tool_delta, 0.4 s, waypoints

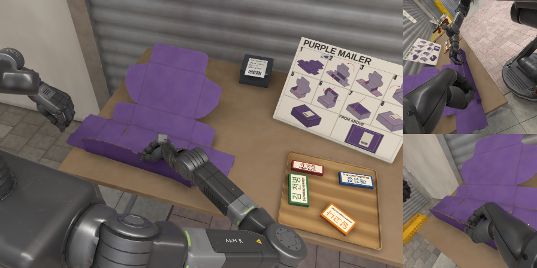R -172 804 644, -80 60 4, 11 7 99, 0, tips 16 42 122, 19 55 124, 5 54 123, -12 50 119, -27 55 109. L -417 717 689, 0 100 0, -95 0 30, 0, tips 15 -47 120, 22 -54 126, 4 -48 124, -12 -51 122, -27 -53 110. Base. Camera 1651, 0 74 68, 100 -1 0

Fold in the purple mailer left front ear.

R495502494500500501500t498531481i501480490m500495498r501496498l500500500 L494493500500500501500t498502501i500502499m500499501r500500500l500499500 B495502507
